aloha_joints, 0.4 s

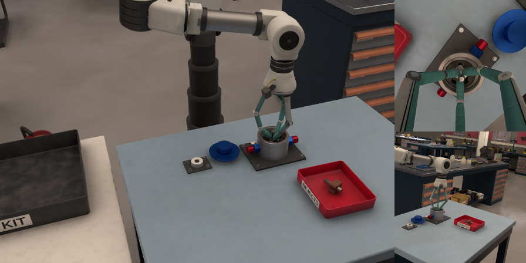R joints 81 22 -95 93 80 -84 -113, 591 -24 66, 0 -3 -100, -100 -9 0, 9, tips 0 -8 199, 10 6 199, -11 6 199. Torso joints 443. Camera 1407 -541 730, -78 28 -56, 36 93 -4
[1.422, 0.380, -1.665, 1.621, 1.404, -1.462, -1.974, 0.05, 0.000, -0.008, 0.199, 0.010, 0.006, 0.199, -0.011, 0.006, 0.199, 0.443]

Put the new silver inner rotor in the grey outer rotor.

[1.431, 0.383, -1.658, 1.628, 1.413, -1.472, -1.971, 0.14, 0.000, -0.018, 0.199, 0.017, 0.010, 0.199, -0.017, 0.010, 0.199, 0.443]
